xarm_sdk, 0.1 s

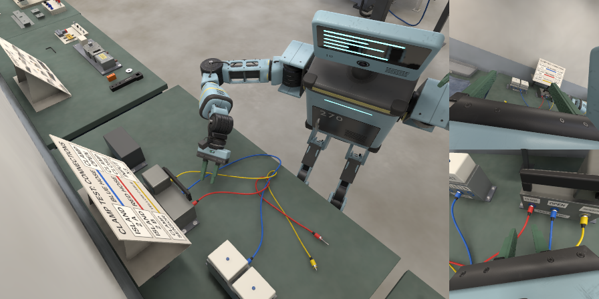R 585 -339 115, 67 10 -74, 16 -99 1, 31. L 284 262 523, 92 -37 -7, -36 -92 17, 110. Base. Camera 1072 82 1025, -53 -37 -76, -53 85 -4
right.set_servo_cartesian([584.6, -339.3, 114.7, 179.0, -42.5, 10.1])
right.set_gripper_position(237)
left.set_servo_cartesian([283.6, 262.4, 522.7, 112.7, -79.5, 45.7])
left.set_gripper_position(850)
base.move(0.0, 0.0, 0.0)

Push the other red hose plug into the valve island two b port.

right.set_servo_cartesian([576.9, -277.5, 112.1, 179.7, -42.7, 19.7])
left.set_servo_cartesian([283.5, 262.4, 522.9, 112.5, -79.5, 45.8])
base.move(-0.1, 0.0, 0.0)
